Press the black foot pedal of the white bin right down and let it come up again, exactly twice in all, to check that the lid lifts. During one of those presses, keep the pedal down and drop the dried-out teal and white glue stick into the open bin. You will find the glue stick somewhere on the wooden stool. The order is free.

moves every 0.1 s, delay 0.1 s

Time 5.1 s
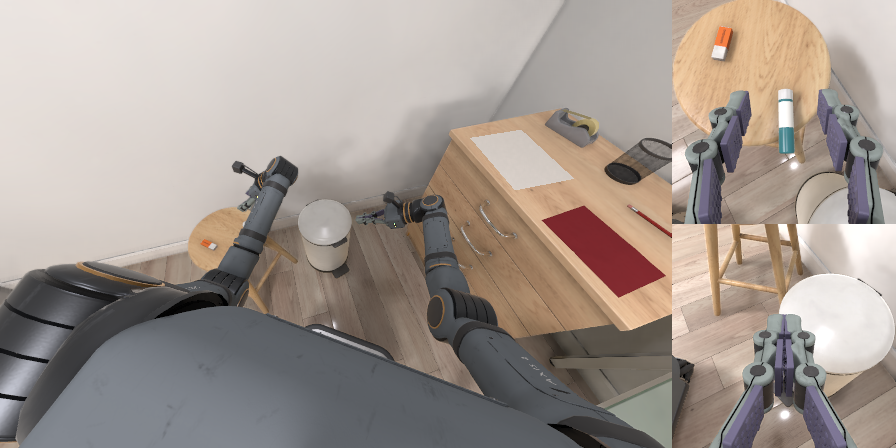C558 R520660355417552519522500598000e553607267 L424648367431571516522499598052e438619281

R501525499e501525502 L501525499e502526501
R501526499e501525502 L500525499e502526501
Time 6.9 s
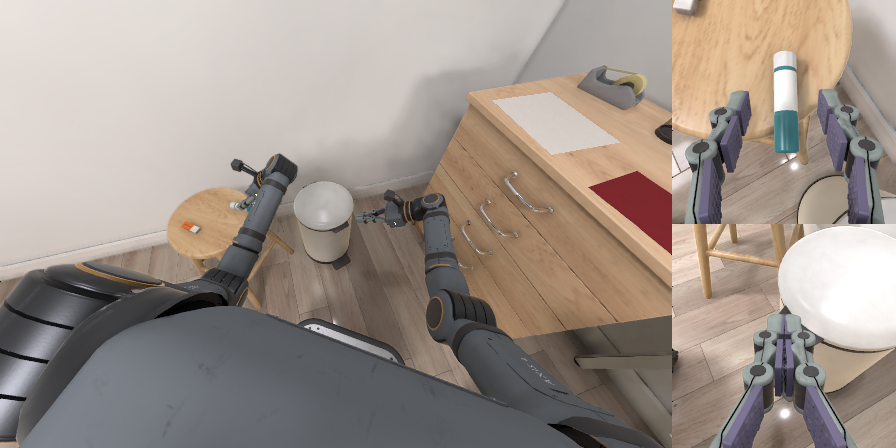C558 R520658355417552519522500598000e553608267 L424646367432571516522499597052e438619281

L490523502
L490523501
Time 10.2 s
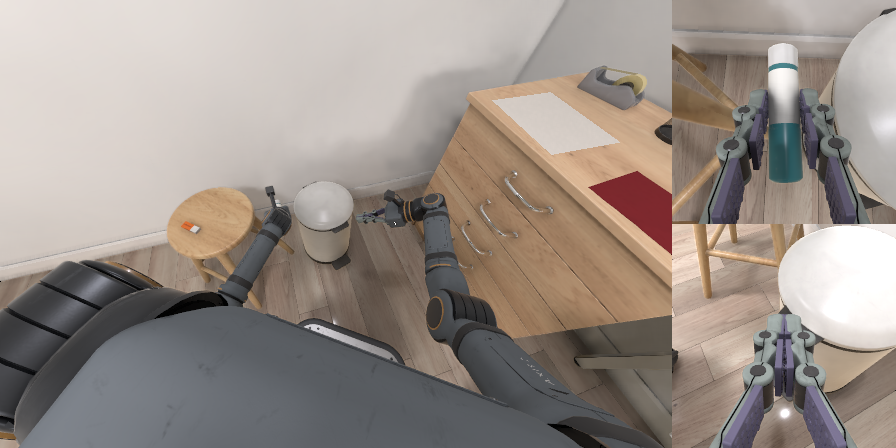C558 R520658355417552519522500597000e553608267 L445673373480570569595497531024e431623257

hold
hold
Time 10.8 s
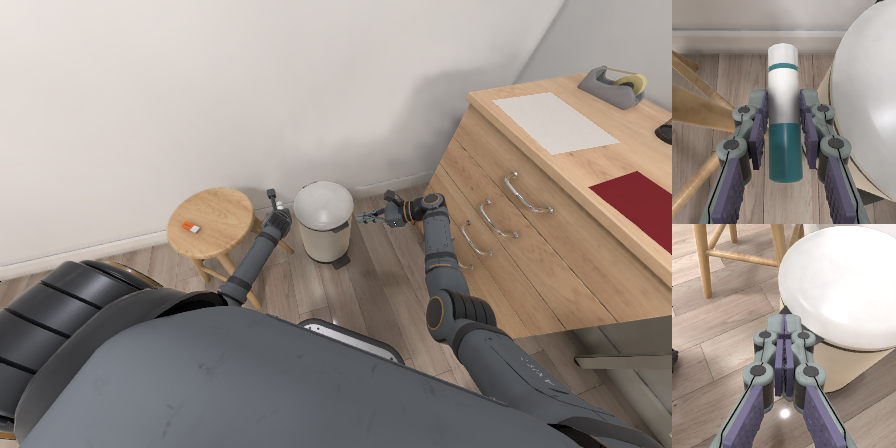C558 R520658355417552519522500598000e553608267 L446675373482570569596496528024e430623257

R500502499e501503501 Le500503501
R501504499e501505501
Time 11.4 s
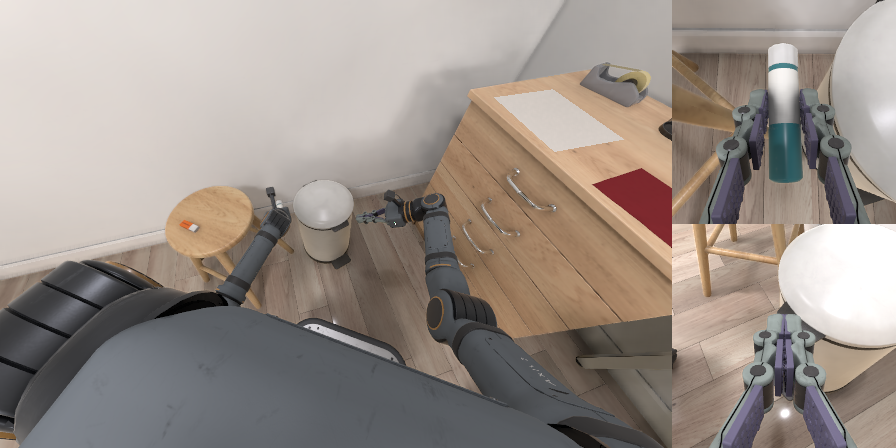C558 R520658355417552519522500598000e553608267 L446672373482570569596496528024e429622257

R500512499e500513501 L500498500e496513501
R500513499e500514501 Le496514501
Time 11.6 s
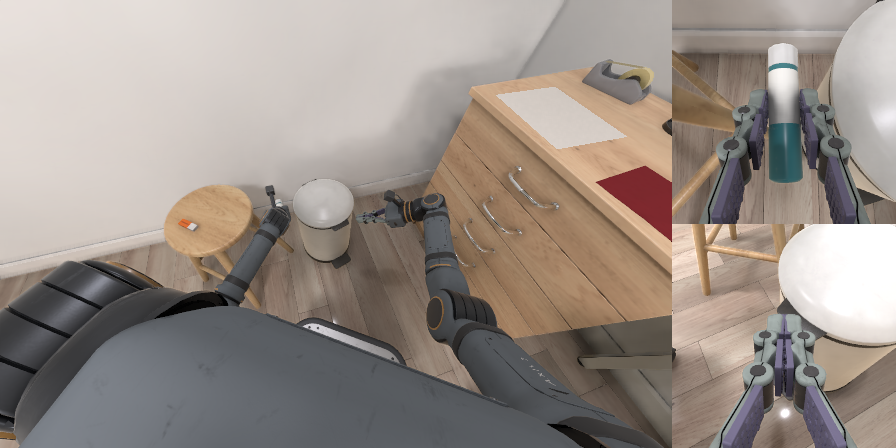C558 R520658355417552519522500598000e553607267 L446671373482570569596496528024e429622257

R500515499e500516501 Le496515502
R500516499e500517501 Le495516502
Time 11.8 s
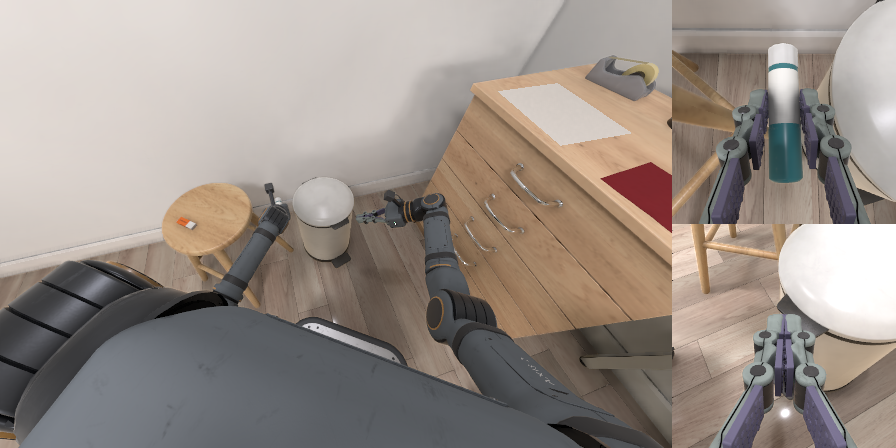C558 R520658355417552519522500598000e553608267 L446667373483570569596496528024e428622257

R500518499e500518501 Le495518502
R500519500e500520501 L501498499e494519503
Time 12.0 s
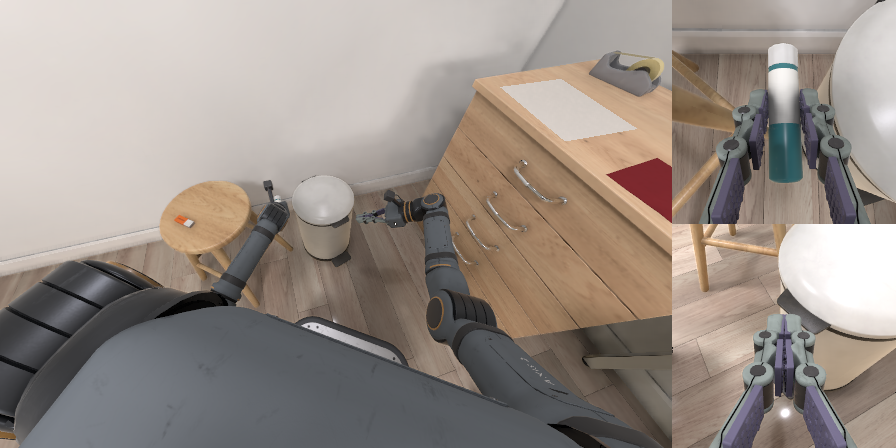C558 R520658355417552519522500598000e553608267 L446664373482570569596496528024e427622257

R500520500e500521501 Le494520504
R500521500e500522501 Le493521505
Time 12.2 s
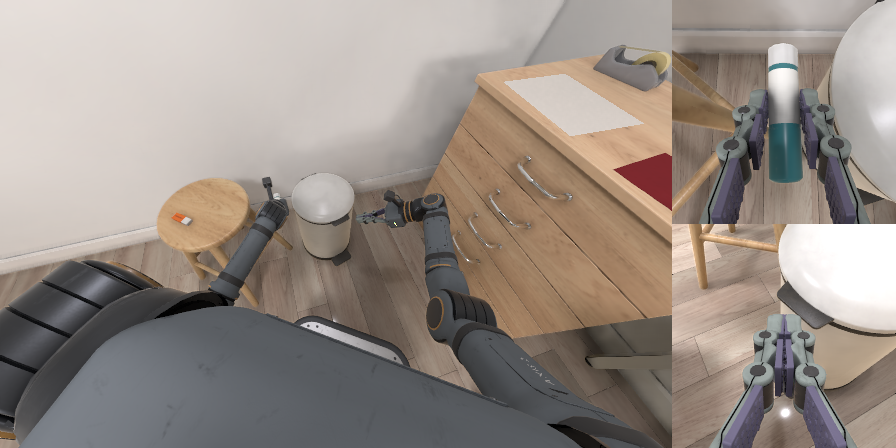C558 R520658355417552519522500598000e553608267 L446660373483570569596496528024e426621258

R500522499e500523501 L500498500e493521506
R500523499e500524501 Le493522507
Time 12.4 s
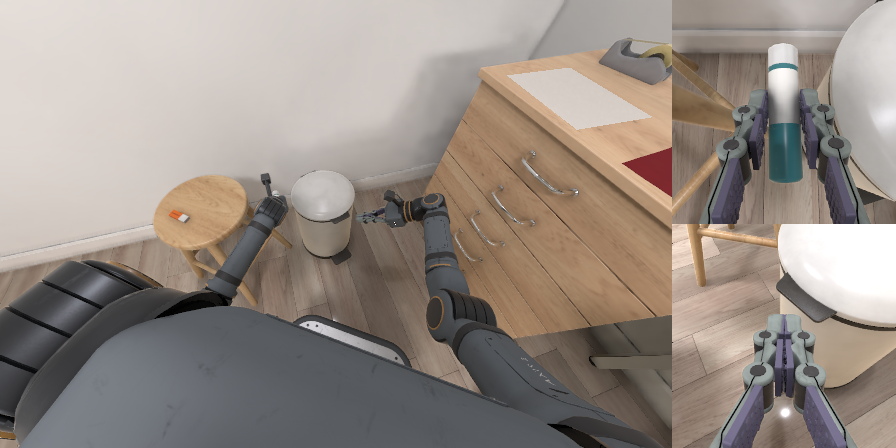C558 R520658355417552519522500598000e553608267 L446656373483570569596496528024e424621258

R500524499e500525501 Le492522507
R500525499e501525501 Le492523508
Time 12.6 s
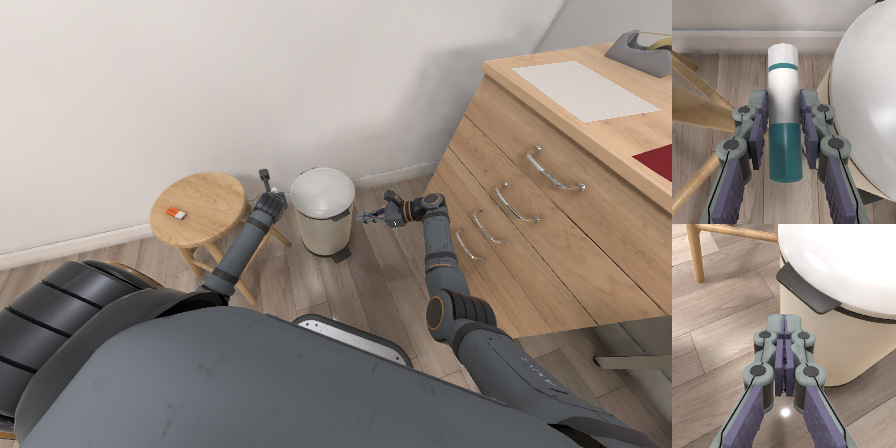C558 R520658355417552519522500598000e553607267 L446653373483570569596496528024e424619259

R501526499e501525501 Le492523509
R501527499e501525501 L500498500e492522509
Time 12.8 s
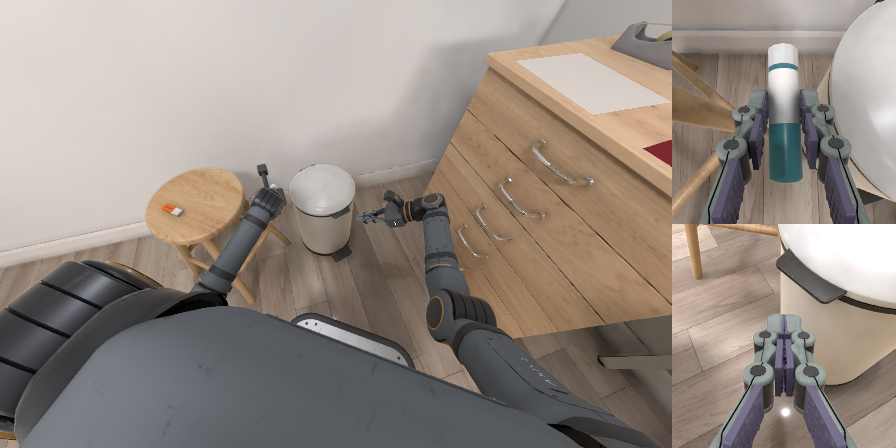C558 R520658355417552519522500598000e553608267 L446648373483570569596496528024e421620261

R501528500e501525502 Le492522510
R500528500e501525502 Le492522511
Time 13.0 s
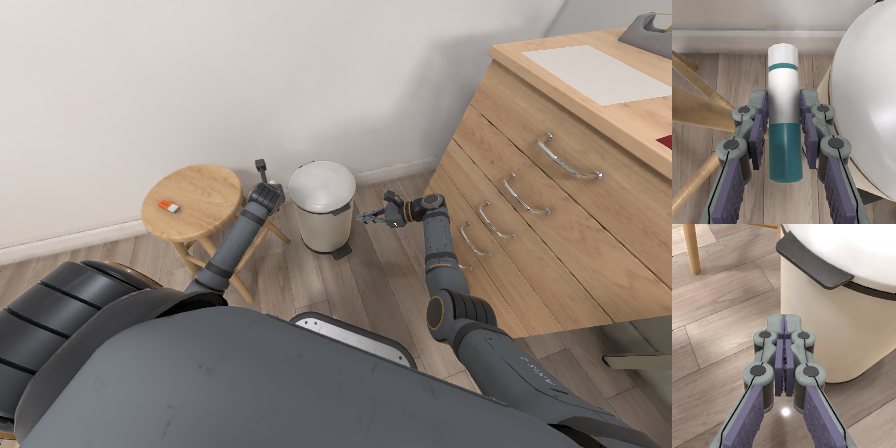C558 R520659355417552519522500598000e553607267 L446644373483570569596496528024e421618261

R500528500e501525502 Le492522512
R500529499e501525501 Le493522512
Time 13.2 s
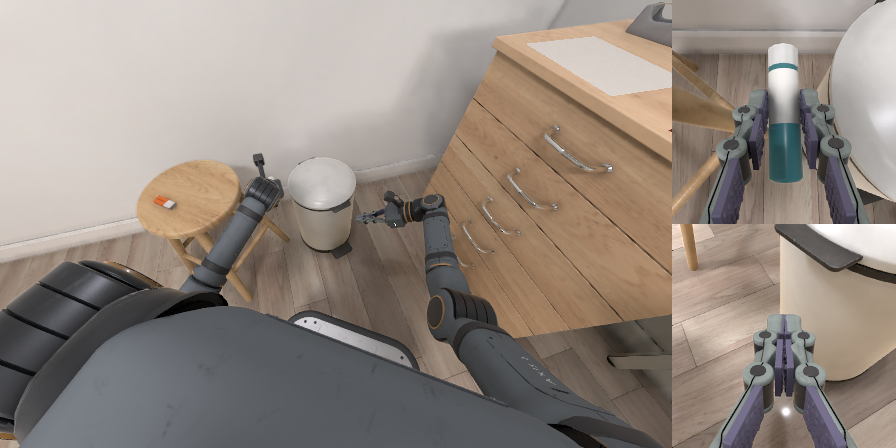C558 R520659355417552519522500598000e553606267 L446640373483570569596496528024e419617263

R500527499e501526501 Le493521512
R500526499e501526501 Le493521513
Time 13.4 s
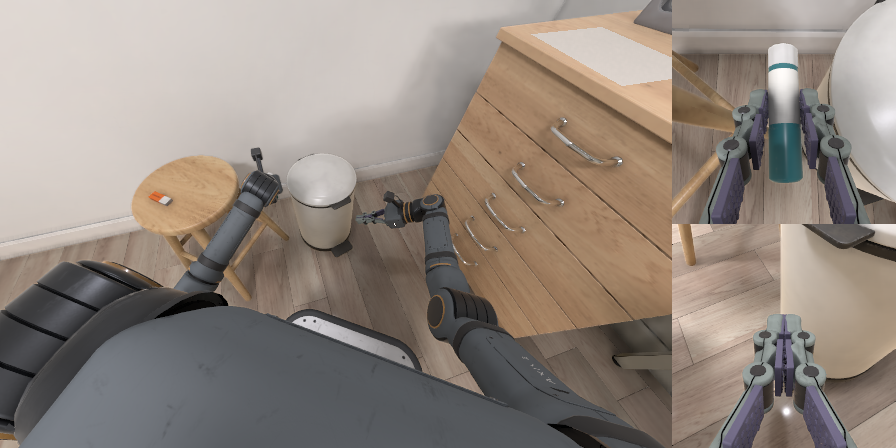C558 R520660355417552519522500598000e553606268 L446635373483570569596496528024e418616265

R501525500e500526501 Le493520514
R500526500e500526501 Le493520514
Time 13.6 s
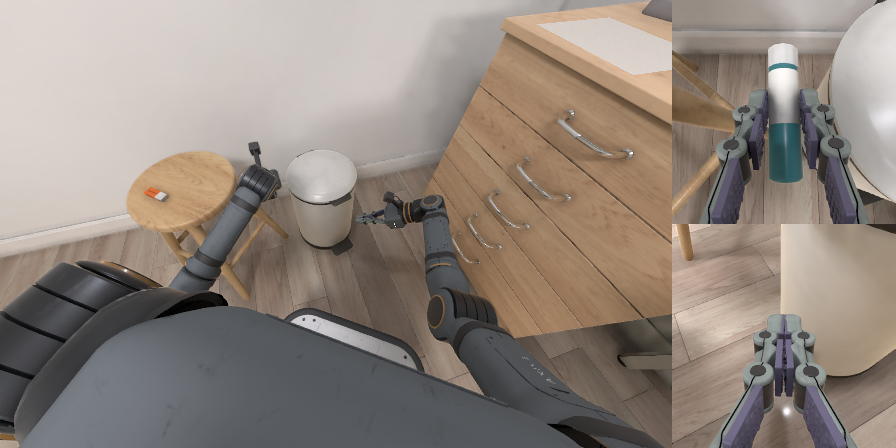C558 R520660355417552519522500598000e553607268 L446629373483570569596496528024e416616268

R500526500e501526501 Le493520515
R500526499e500526501 Le494520515
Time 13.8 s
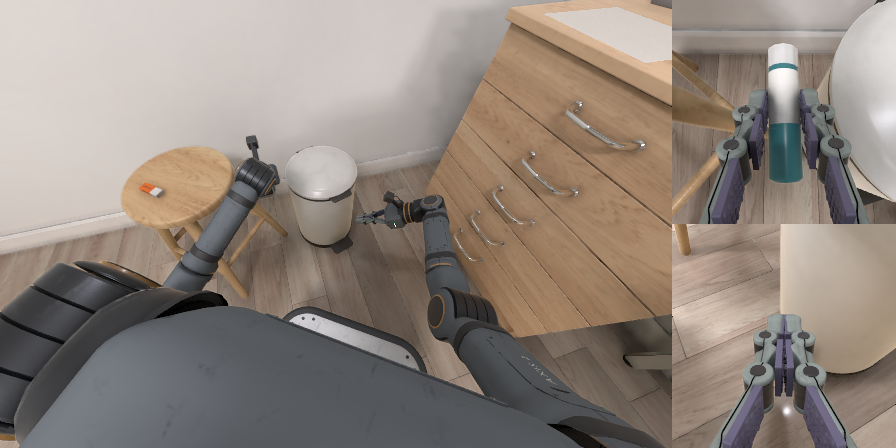C558 R520660355417552519522500598000e553607268 L446625373483570569596496528024e414615271

R500524499e500526500 Le494519515
R500524499e500526500 Le495518515
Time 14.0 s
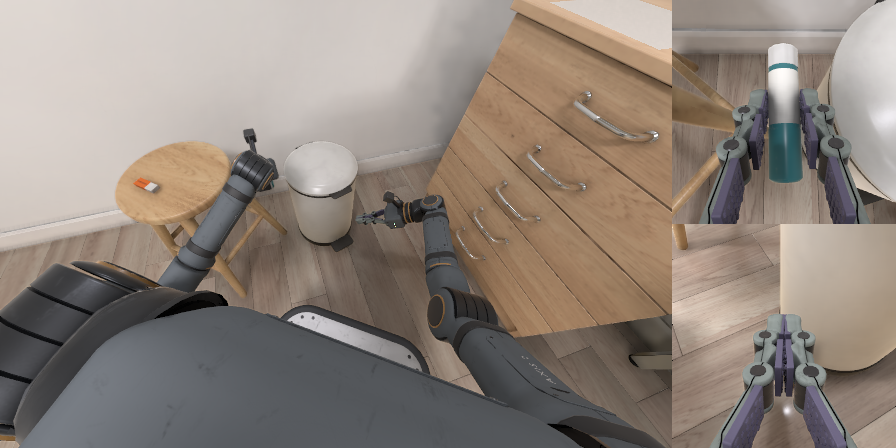C558 R520660355417552519522500598000e553606268 L446621373483570569596496528024e413613272

R500524500e500525501 Le495518516
R500526500e501525501 Le496518516
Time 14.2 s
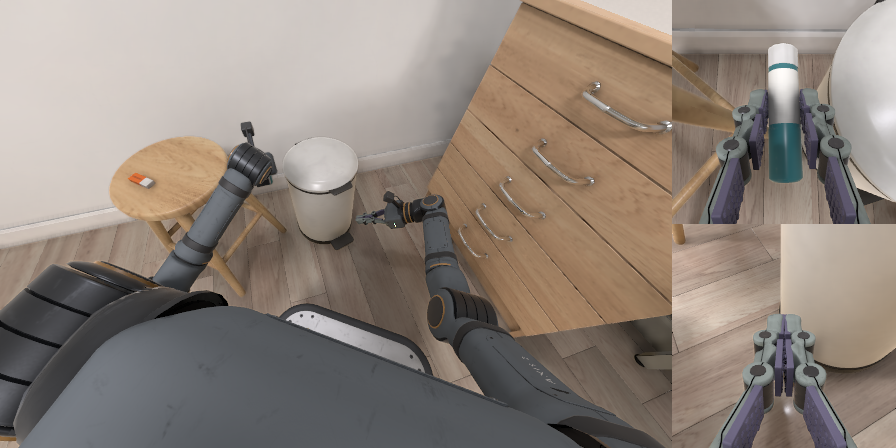C558 R520660355417552519522500598000e553606268 L446617373483570569596496528024e412611274

R500525500e501526501 Le496518516
R501525499e500526500 Le497518516
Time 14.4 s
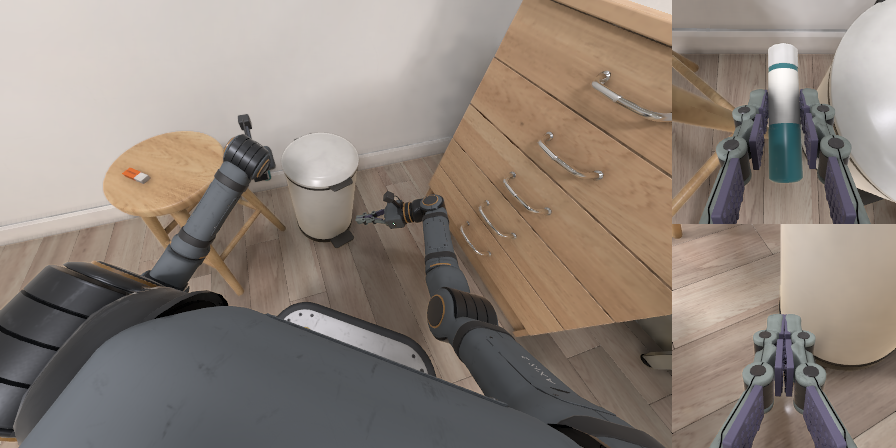C558 R520660355417552519522500598000e553607268 L446611373483570569596496528024e411610278

R501525499e500526500 Le498518516
R500525499e500526500 Le499518516
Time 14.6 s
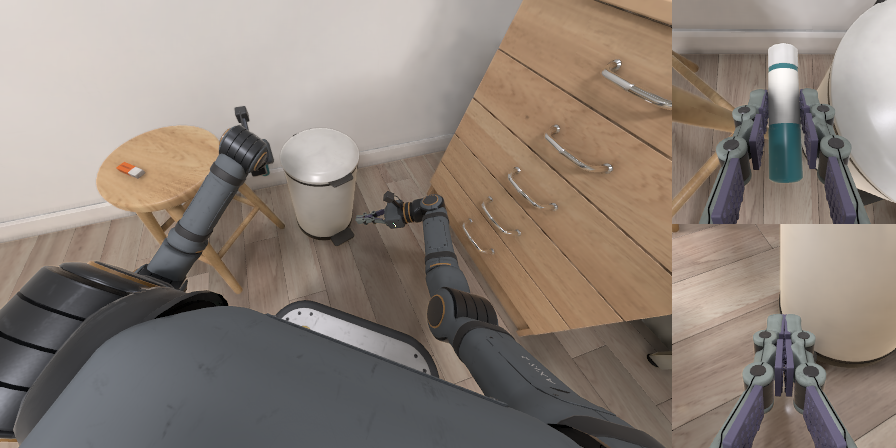C558 R520660355417552519522500598000e553607268 L446607373483570569596496528024e410609281

R500524500e500526500 L500499500e500518516
R500522500e500526500 Le501518517
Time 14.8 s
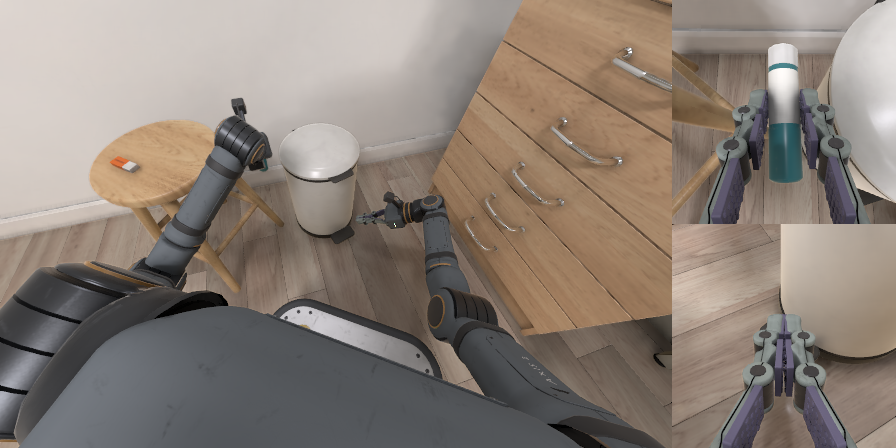C558 R520660355417552519522500597000e553607268 L446603373483570569596496528024e410607284

R500521500e500527500 Le502518516
R500520499e499527499 Le503518517
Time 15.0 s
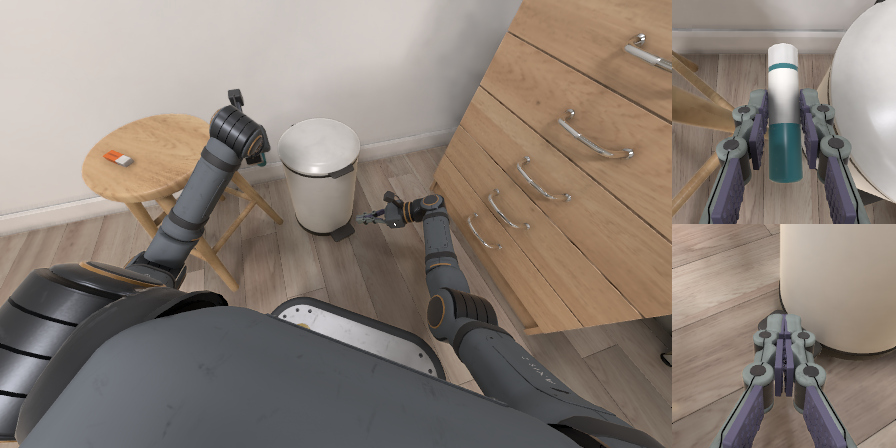C558 R520659355417552519522500597000e553606268 L446599373483570569596496528024e410605285

R500520499e499525499 Le504517516
R500518499e500522500 Le504516514
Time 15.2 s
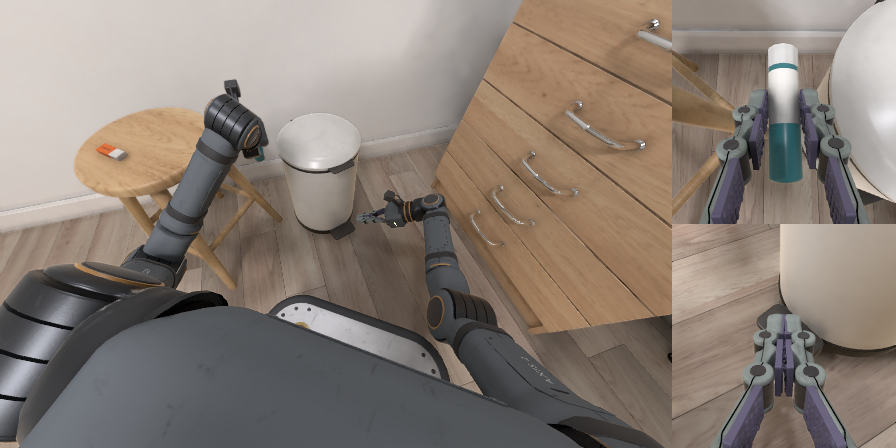C558 R520659355417552519522500597000e553606267 L446595373483570569596496528024e410604288

R500517500e500518501 Le505514512
R500515500e500516501 Le505513510
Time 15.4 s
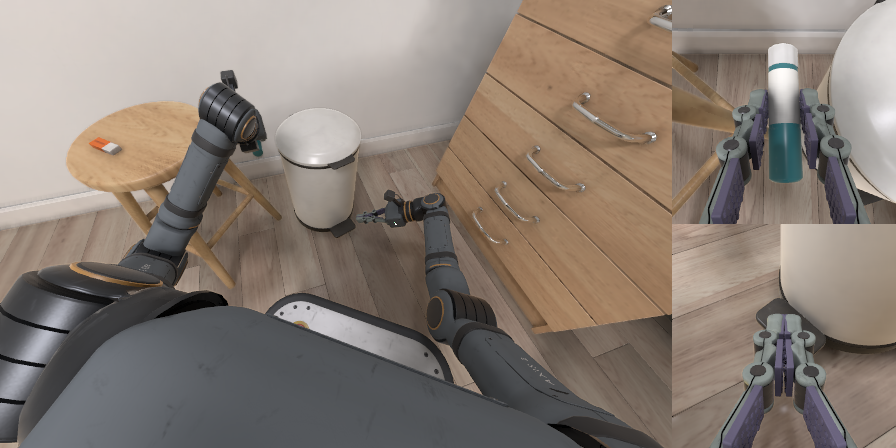C558 R520658355417552519522500598000e553607267 L446591373483570569596496528024e410603291

R500514500e500514501 Le505512509
R500512499e500513500 Le505511508
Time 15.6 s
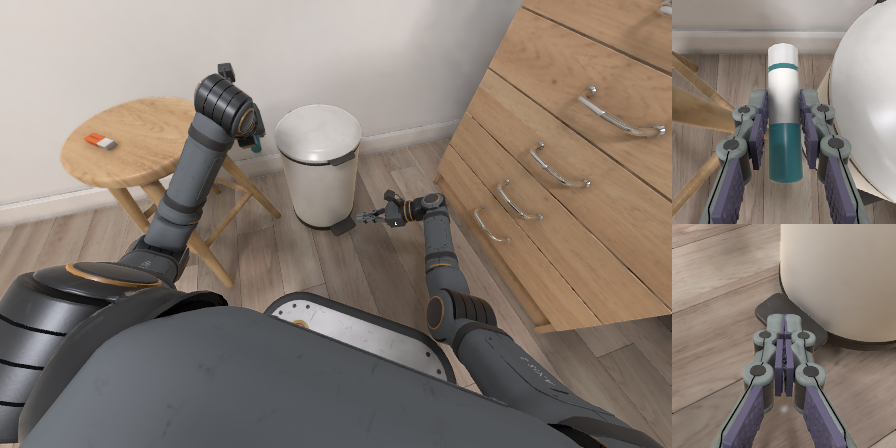C558 R520658355417552519522500598000e553608267 L446588373482570569596496528024e411602294

R500511499e500511500 Le504509507
R500509499e500510500 L500500499e504508506
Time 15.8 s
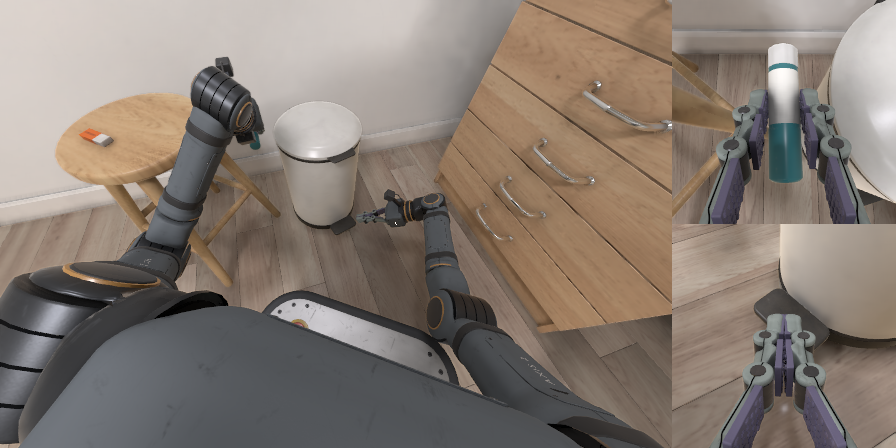C558 R520658355417552519522500598000e553607267 L446586373483570569596496528024e412601294

R500508500e500508501 Le504507505
R500506500e500506501
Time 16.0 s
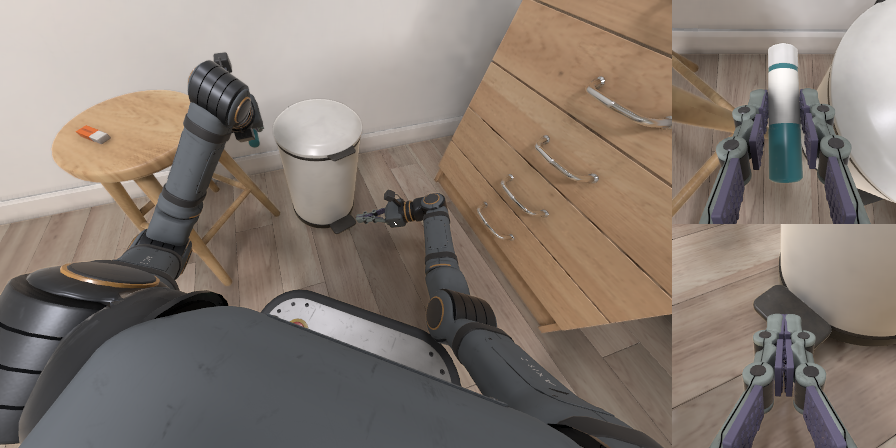C558 R520658355417552519522500597000e553607267 L446585373483570569596496528024e412601295

R500504500e500504501
R500502500e500503501
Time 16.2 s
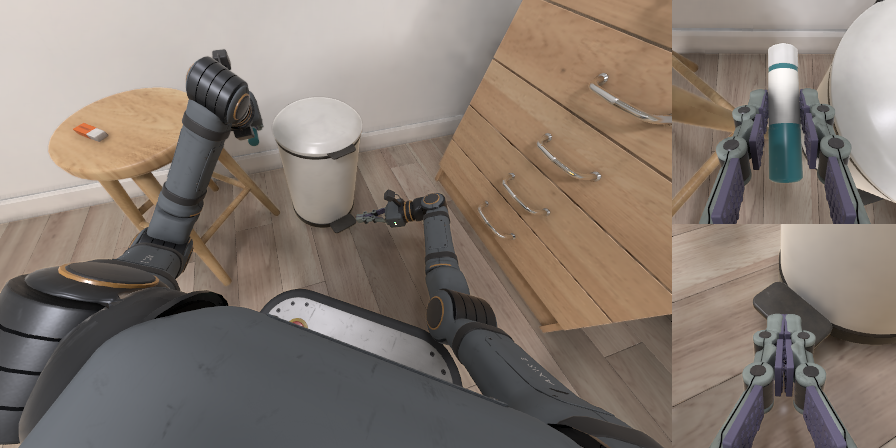C558 R520658355417552519522500597000e553608267 L446584373483570569596496528024e413601296

hold
hold
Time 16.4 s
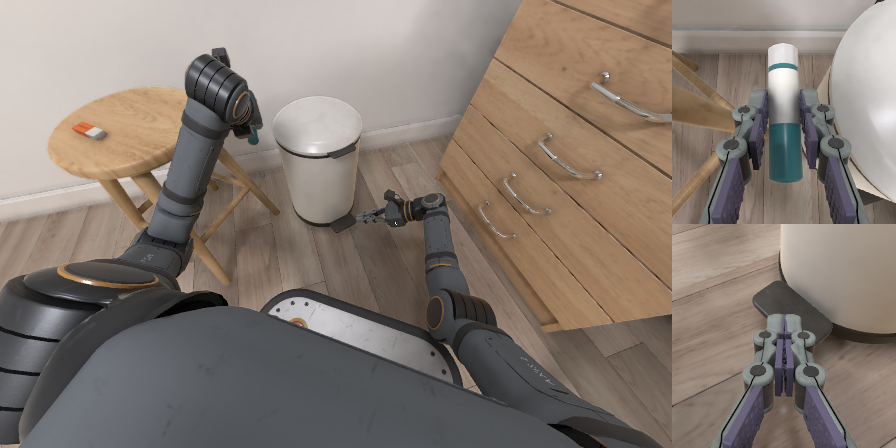C558 R520658355417552519522500597000e553608267 L446583373482570569596496528024e413601297

hold
R497501501
R492502504500500499500
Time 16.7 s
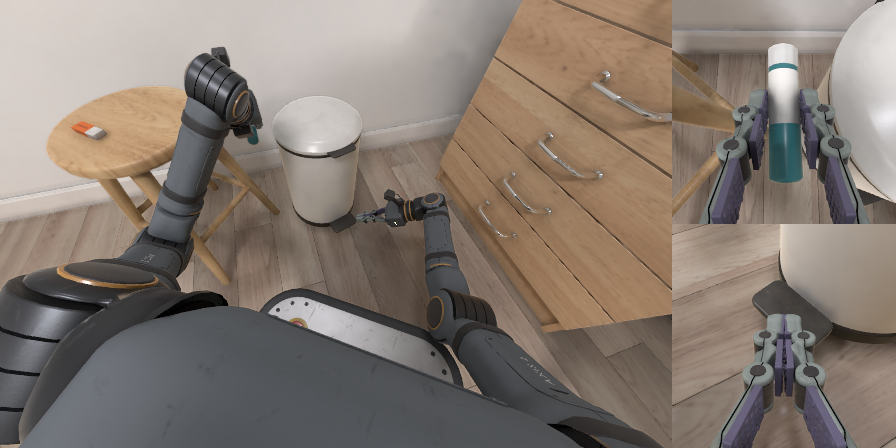C558 R520658355417552519522500597000e553608267 L446583373482570569596496528024e413601297

R484506509500501498500
R479510513500503496500
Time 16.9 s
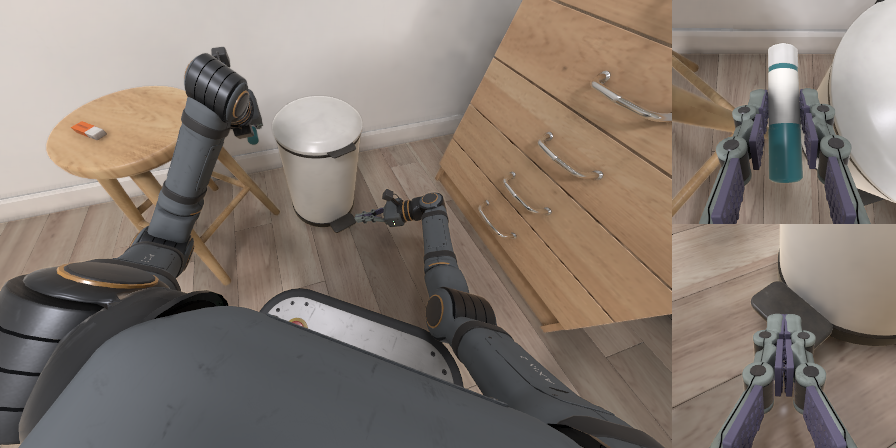C558 R518659356417553519522500597000e552607269 L446583373482570569596496528024e413601297

R478516513500504495500
R481521512500504495500
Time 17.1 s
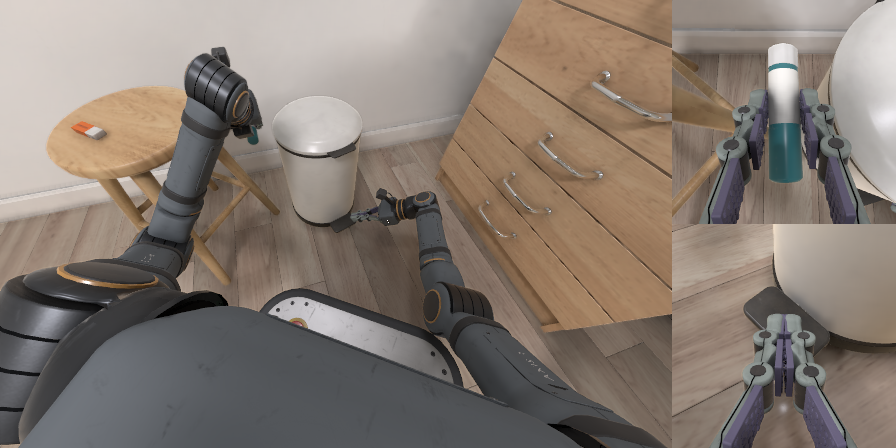C558 R515661358418554520524500597000e551606270 L446583373482570569596496528024e413601297

R488520508500503496500
R494518504500503497500
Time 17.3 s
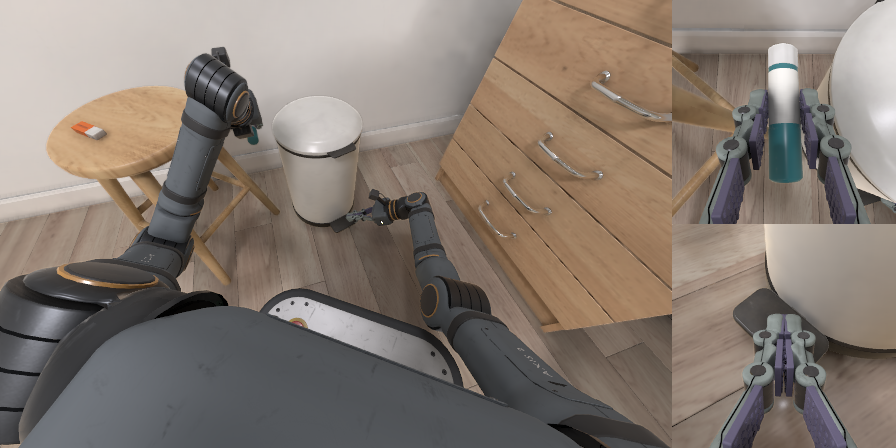C558 R512665360420556522526499597000e550604272 L446583373482570569596496528024e413601297

R499514500500503498500
R500512499500504498500
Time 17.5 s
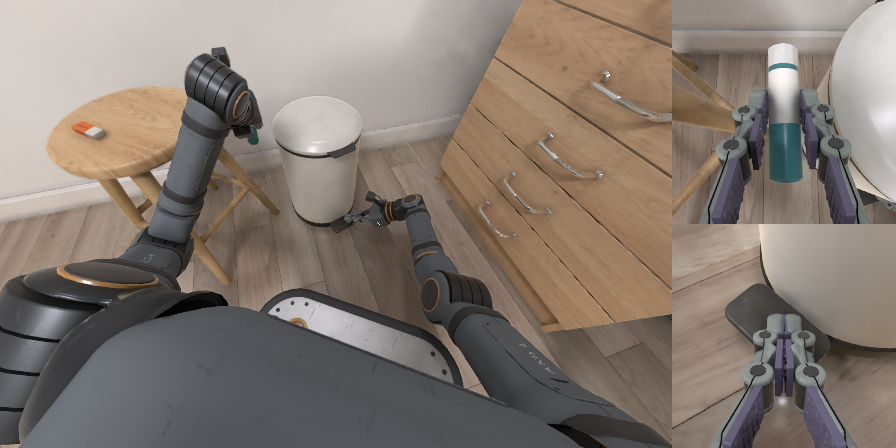C558 R511668361422558523527499596000e550601274 L446583373482570569596496528024e413601297

R500512499500504499500
R500515499499505498500
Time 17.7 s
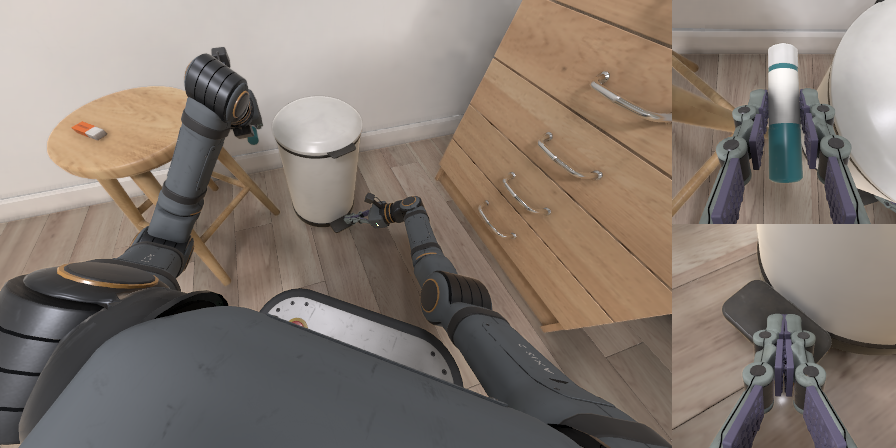C558 R511669361422558524529499596000e549602274 L446583373482570569596496528024e413601297

R500519498499505498500
R500520498499505498500
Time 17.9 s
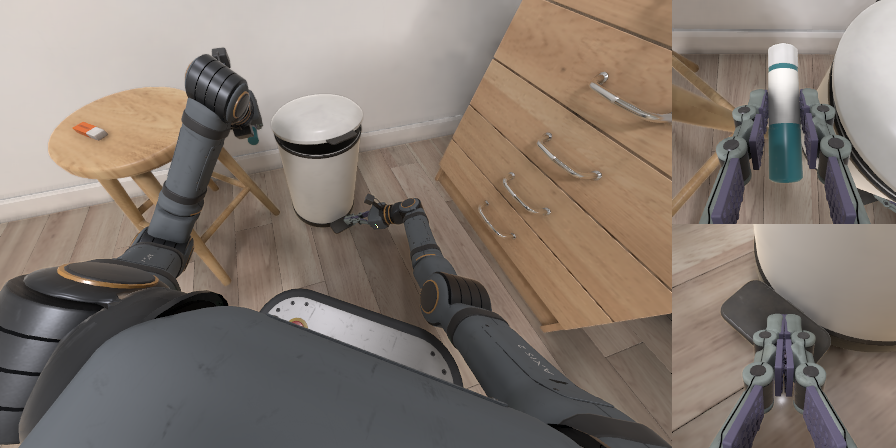C557 R511671361423558526532499595000e549603273 L446583373482570569596496528024e413601297

R500521498499505498500
R500521498499505498500
